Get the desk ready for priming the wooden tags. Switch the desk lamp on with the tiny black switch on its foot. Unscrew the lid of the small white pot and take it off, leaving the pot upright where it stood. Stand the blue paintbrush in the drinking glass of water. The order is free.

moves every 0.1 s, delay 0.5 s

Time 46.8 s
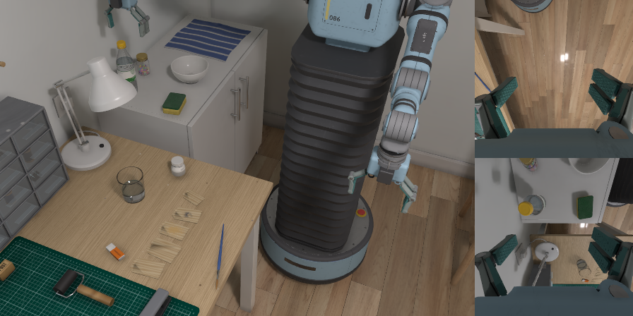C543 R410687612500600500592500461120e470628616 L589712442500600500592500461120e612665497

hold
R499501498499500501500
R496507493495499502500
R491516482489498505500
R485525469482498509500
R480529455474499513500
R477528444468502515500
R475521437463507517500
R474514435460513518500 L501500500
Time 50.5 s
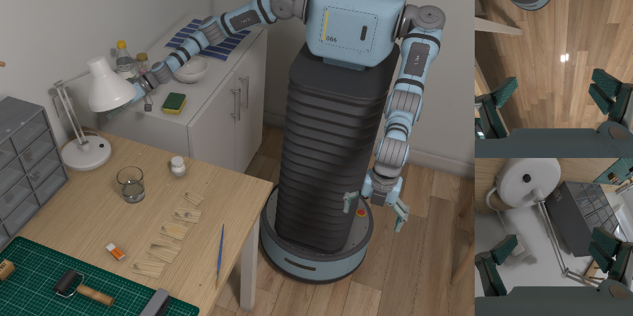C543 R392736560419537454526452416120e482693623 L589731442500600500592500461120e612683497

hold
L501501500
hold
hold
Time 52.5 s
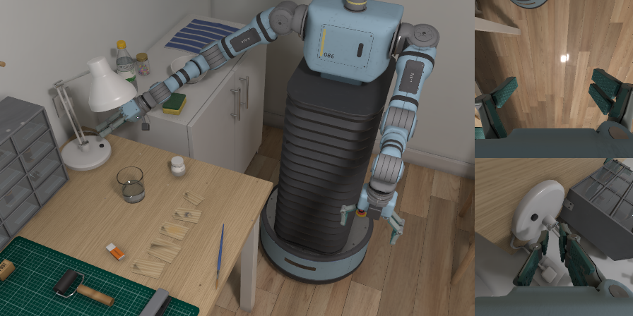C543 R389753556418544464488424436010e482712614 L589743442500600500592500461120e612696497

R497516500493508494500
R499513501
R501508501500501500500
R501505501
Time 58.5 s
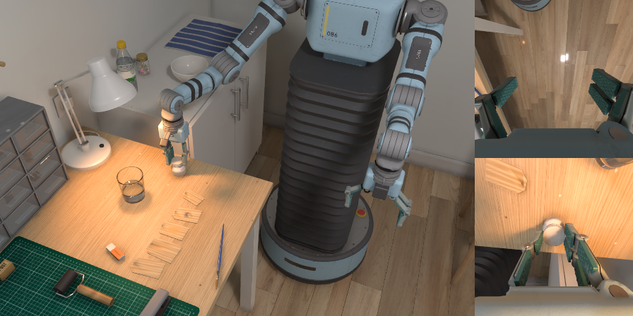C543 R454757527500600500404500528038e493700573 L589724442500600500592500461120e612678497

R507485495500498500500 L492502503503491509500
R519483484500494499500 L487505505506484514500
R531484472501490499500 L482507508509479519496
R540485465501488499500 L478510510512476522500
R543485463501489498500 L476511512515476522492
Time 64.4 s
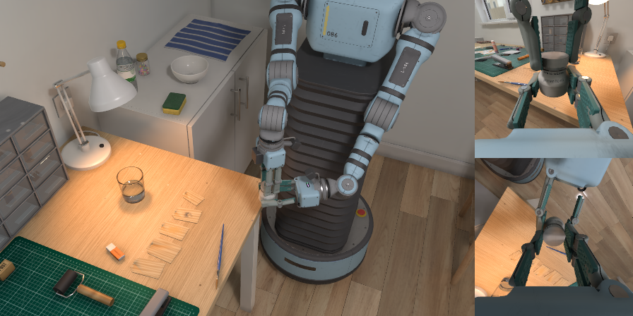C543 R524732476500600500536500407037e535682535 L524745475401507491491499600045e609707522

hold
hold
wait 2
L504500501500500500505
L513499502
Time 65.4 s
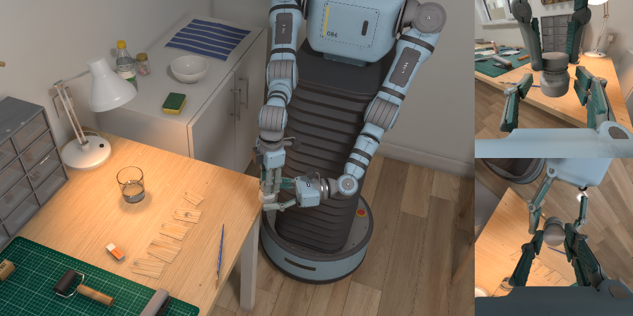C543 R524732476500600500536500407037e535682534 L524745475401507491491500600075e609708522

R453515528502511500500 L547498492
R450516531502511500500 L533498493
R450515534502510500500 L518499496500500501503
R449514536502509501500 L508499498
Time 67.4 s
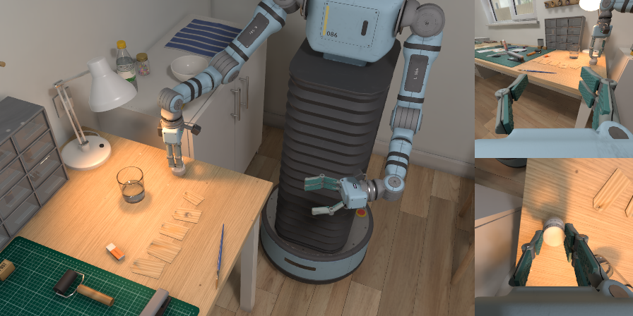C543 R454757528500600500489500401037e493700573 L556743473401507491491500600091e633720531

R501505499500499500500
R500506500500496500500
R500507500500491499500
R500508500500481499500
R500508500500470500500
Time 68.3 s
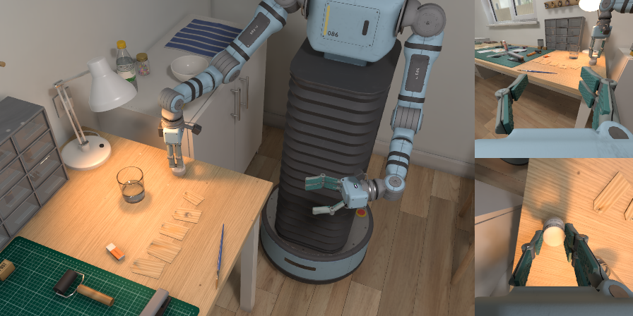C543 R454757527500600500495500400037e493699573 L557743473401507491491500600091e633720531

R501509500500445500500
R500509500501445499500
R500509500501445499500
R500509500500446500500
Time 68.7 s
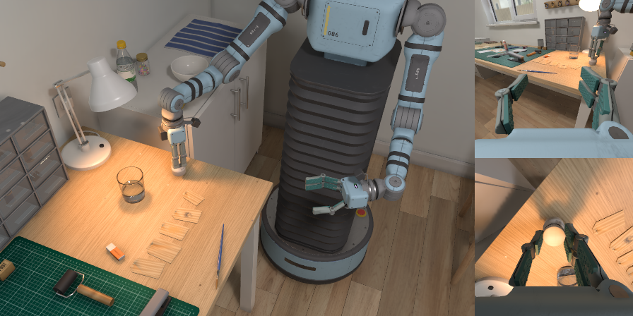C543 R454757527500600500549500413037e493699573 L557743473401507491491500600091e633720531

R500509500501447500500
R500509500501446500500
R500510500500446500500
R500510501500445500500
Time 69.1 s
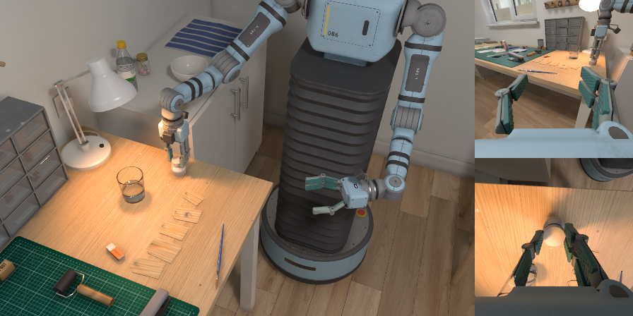C543 R454756527500600500597500475037e493699573 L557743473401507491491500600091e633720531

R500509501501445500500
R500509501501445500500
R500510501500445500500
R500510501500447500500
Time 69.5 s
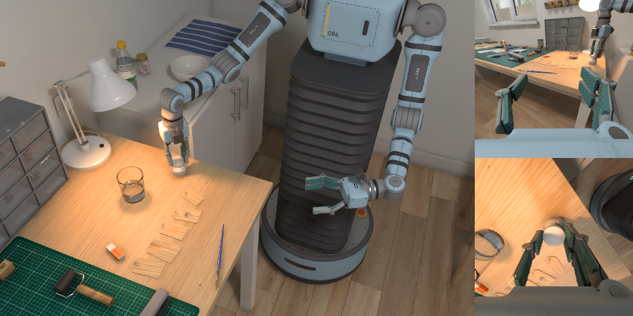C543 R454756527500600500586500550037e493699573 L557743473401507491491500600091e633720531

R500510501500457500500
R500509501501469500500
R500509501501482500500
hold
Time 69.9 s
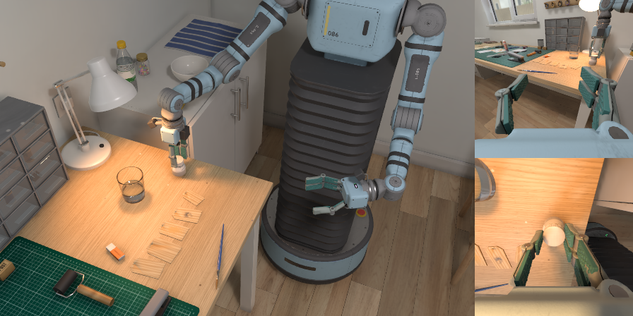C543 R454756527500600500534500594037e493699573 L557743473401507491491500600091e633720531

hold
hold
R500506501
R500502501
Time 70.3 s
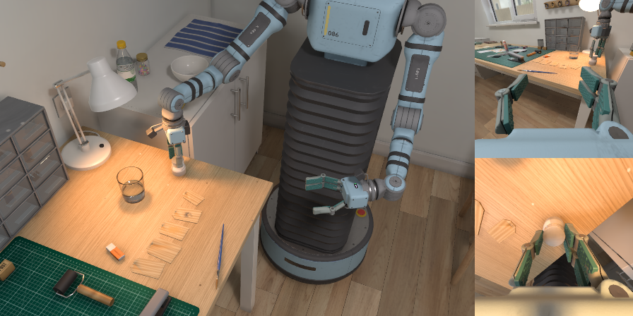C543 R454756527500600500467500594037e493699573 L557743473401507491491500600091e633720531

R499494501
R500487500
R501485499
R501489500
hold
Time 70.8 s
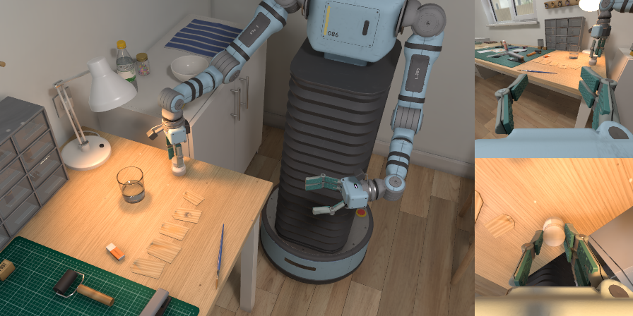C543 R454756527500600500457500590037e493699573 L557743473401507491491500600091e633720531

R500499500
hold
R500500500
R501500500500501500500
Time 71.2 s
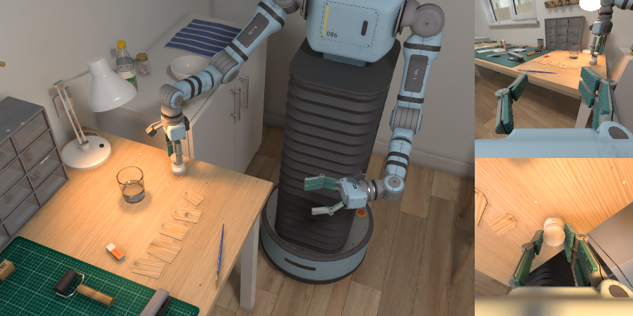C543 R454752527500600500457499590037e492699573 L556743473401507491491500600091e633720531

R503499499500507500500
R507500497500516500500
R512500495500529500500
R516500493500540500500
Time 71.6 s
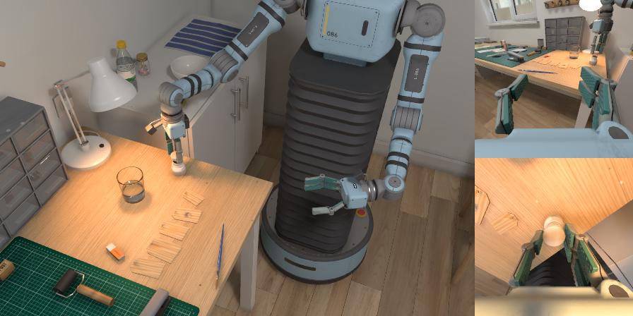C543 R454751527500600501457499590037e492699573 L556743473401507491491500600091e633720531

R519500492499546499500
R520500492500548499500
R520500492500549499500
R519501492500549500500
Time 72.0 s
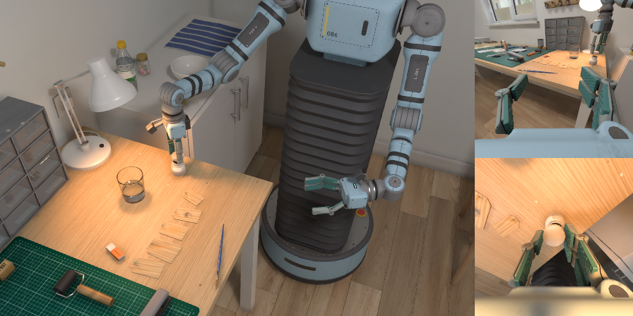C543 R455751527500600501464499593037e493699573 L556743473401507491491500600091e633720531

R517504493500549500500
R514507494500549499500
R509514496500548499500
R504520498500548500500
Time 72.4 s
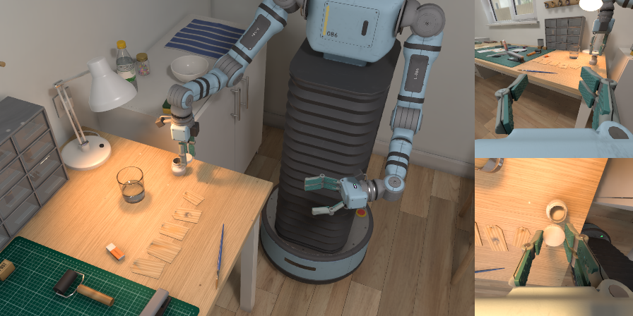C543 R463751523500600500531500595037e496703572 L556743473401507491491500600091e633720531

R501524500500549500500
R500524501500547500500
R500522500500539501500
R500520500499529501500
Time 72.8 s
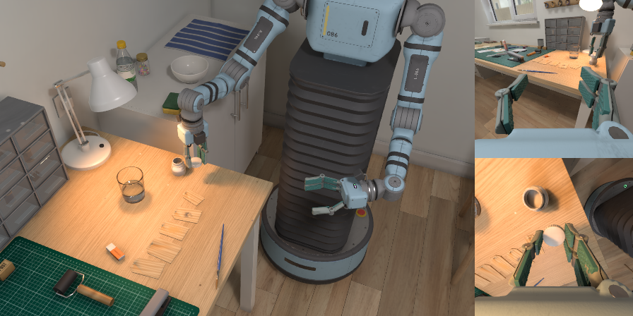C543 R470752520500600500587500550037e501705571 L556743473401507491491500600091e633720531

R500514500499516501500
R500507500
R500502500
R500501501500500500518
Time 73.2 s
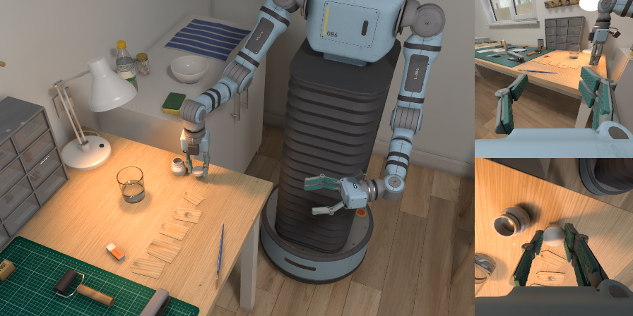C543 R471762520501600501598499481037e503707570 L556743473401507491491500600091e633720531

hold
hold
hold
hold
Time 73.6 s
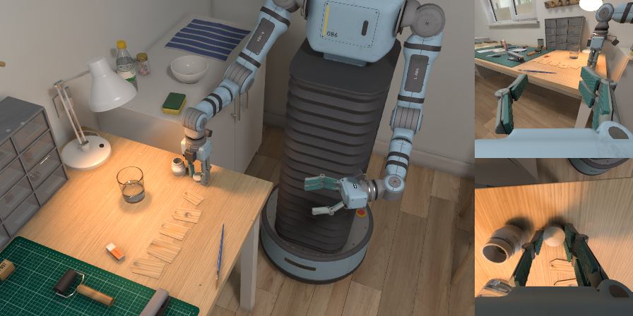C543 R471768520500600500589500455037e504707570 L556743473401507491491500600091e633720531

hold
R501491500
R502481498500503500500
R505470487499515500500
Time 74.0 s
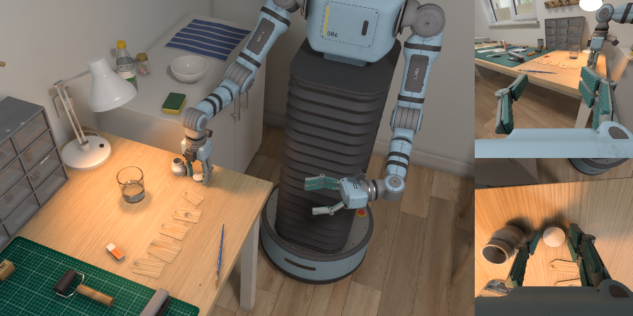C543 R471769520500600500589500455056e504707570 L556743473401507491491500600091e633720531

R510463475499529501500
R514460466498539501500
R516459462497544500496
R516460462497546500500
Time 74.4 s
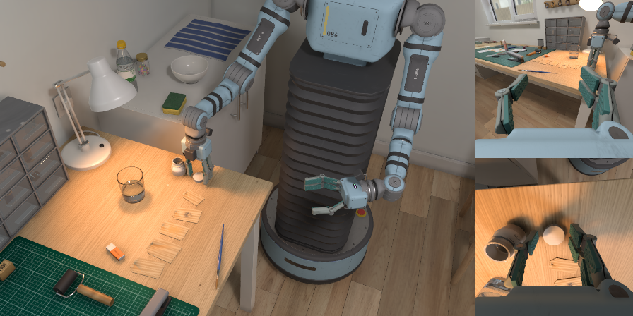C543 R471766520500600500589500454056e504708570 L556744473401507491491500600091e633720531

R515462465497546499492
R514463467497546499500
R514464468497547499493
R513466471496546498500
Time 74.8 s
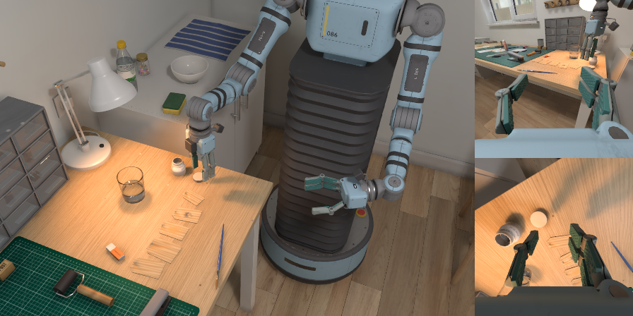C543 R476751509498600497560499420056e506704564 L556743473401507491491500600091e633720531

R512468473496546498494
R511469475496546498500
R511470477495546498497
R511471478494546498500
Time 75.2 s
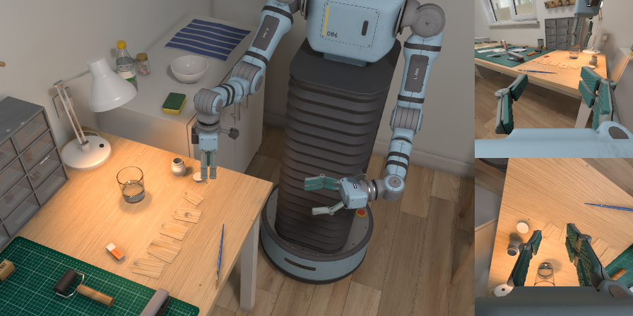C543 R482735494496600495497495400042e510695550 L556743473401507491491500600091e633720531

R510473479495545499500
R510473479494544499500
R509475480494541499500
R507481485495532499500
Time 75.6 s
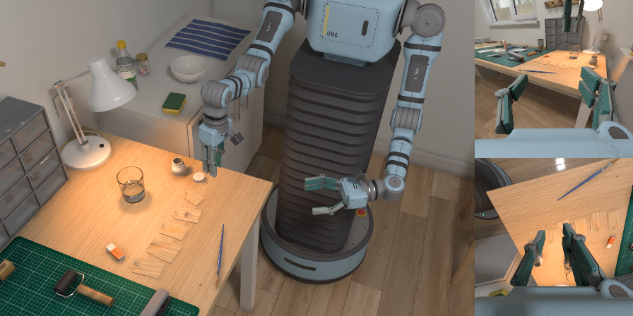C543 R487721483495600493434492425029e513682540 L556744473401507491491500600091e633720531

R505487491496521499500
R502493495498510499500
R500498498499503500500
hold
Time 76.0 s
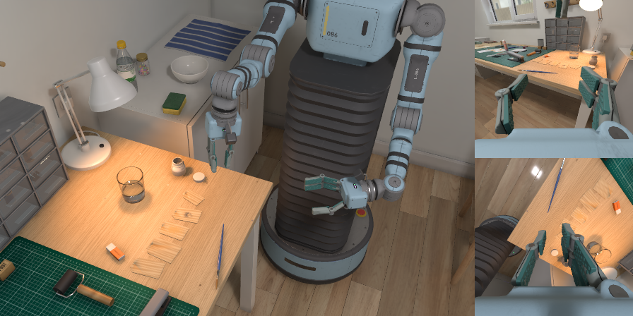C543 R492709474491599490402490482028e517670534 L556743473401507491491500600091e633720531

hold
hold
R500503501 L500502500
R500508501e499508500 L500507500e500507500
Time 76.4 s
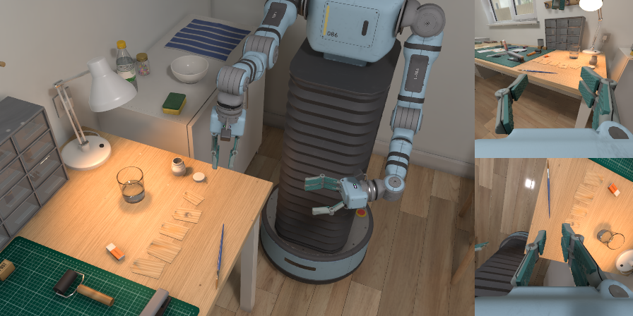C543 R494705470490599489401491509028e518662532 L556743473401507491491500600091e633720531

R500513500e499512500 L500513500e500514501
R500518500e500517500 L500518500e500520501
R500520500e500520500 L500521500e500520500
R500525500e500524500 L500526500e499520498
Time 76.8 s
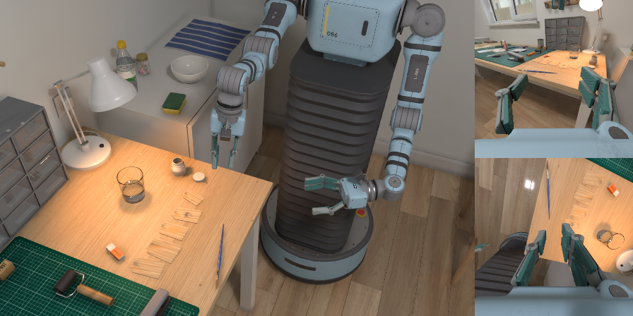C543 R494705470489599489401490509028e519662532 L556743473401507491491500600091e633720531

R500525500e500523500 L500525500e499520498
R500522500e500522500 L500522500e500521500
R500519500e500520500 L500519500e500521501
R500520501e500521500 L500520501e500521501
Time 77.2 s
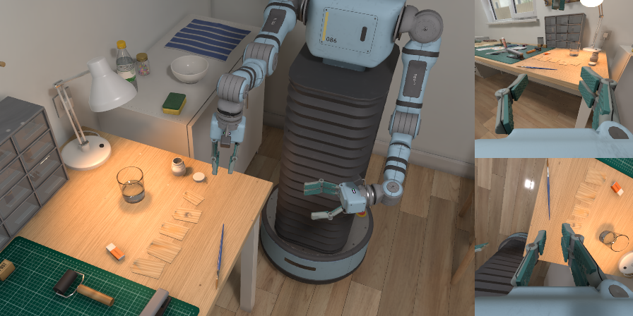C543 R494711470490599489401490509028e519667532 L556750473401507491491500600091e633724531

R500519501e500520500 L500519500e500521500
R500519500e500519500 L500520500e500520500
R500520500e500519500 L500520500e500521500
R500521500e500521500 L500520500e500521500
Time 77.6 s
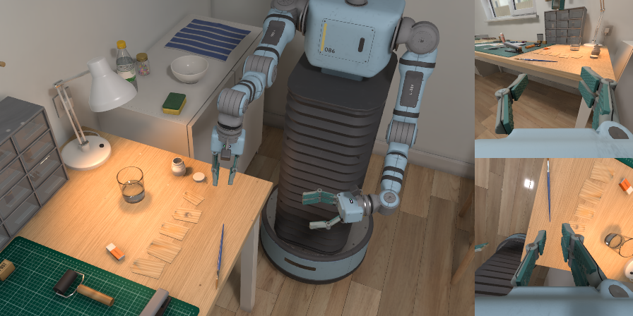C543 R494722470489599489401490509028e519677532 L556760473401507491491500600091e633733530

R500521500e500521500 L500521500e500521500
R500520500e500521500 L500521500e500521500
R500520500e500521500 L500520500e500521500
R500520500e500521500 L500520500e500521500
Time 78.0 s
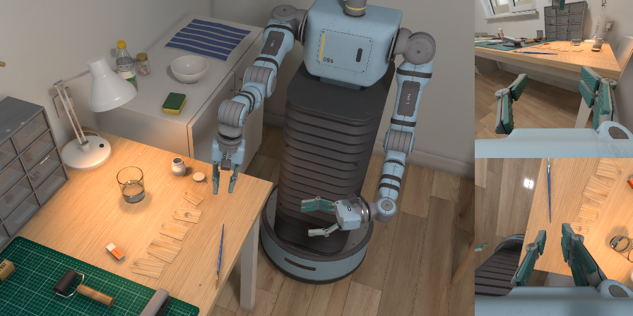C543 R494730470489599489401490509028e519686532 L556769473401507491491500600091e633742530

R500520501e500520500 L500520500e500521501
R500521501e500521500 L500521500e500522500
R500521500e500521500 L500521500e500521500
R500521500e500520500 L500521501e500521500
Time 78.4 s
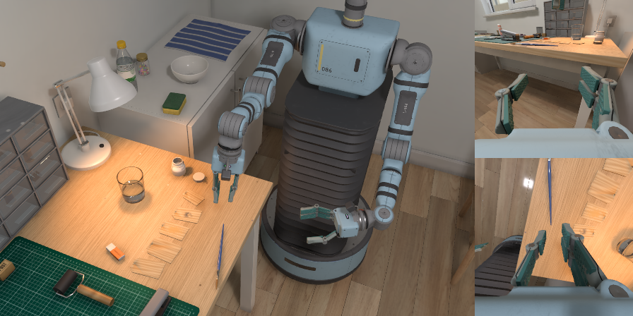C543 R494739470489599488401490509028e519694532 L556778473401507491491500600091e633751530

R500521500e500520500 L500520501e500521500
R500520500e500520500 L500520500e500521500
R500516500e500519500 L500517500e501522501
R501512500e500515500 L501512500e502520502
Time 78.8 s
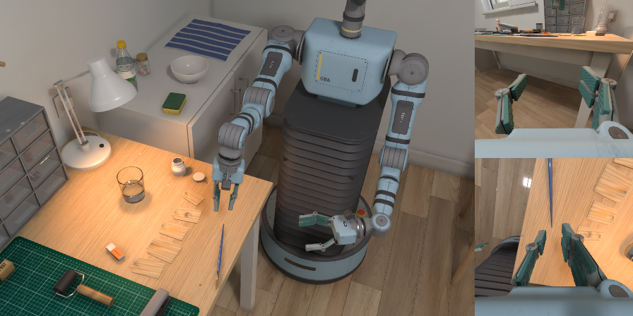C543 R494748470489599489401490509028e519704532 L556787473401507491491500600091e633760530

R501507501e500509500 L501507500e501512502
L500502500e500503500
hold
hold
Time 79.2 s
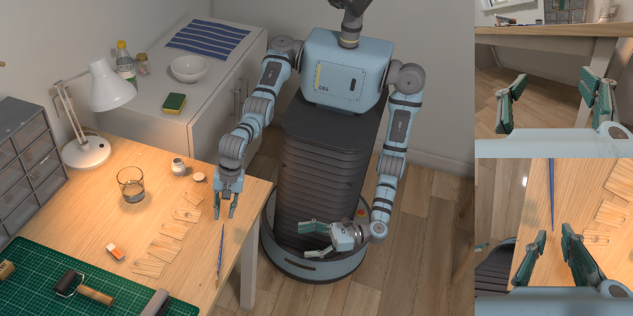C543 R494757470489599489401490509028e518713532 L556796473401507491491500600091e633769530

hold
R499505501501500499497
R499510503502500499490
R499515505503500499500
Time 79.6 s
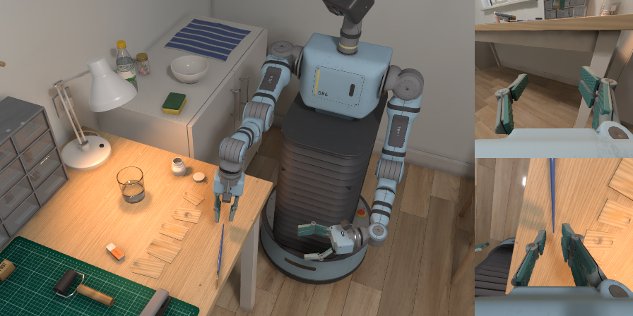C543 R494759470489599489401490509028e519717532 L556798473401507491491500600091e633774531

R499519505503501499500
R499517503502501499497
R500513502501500499496
R500508501
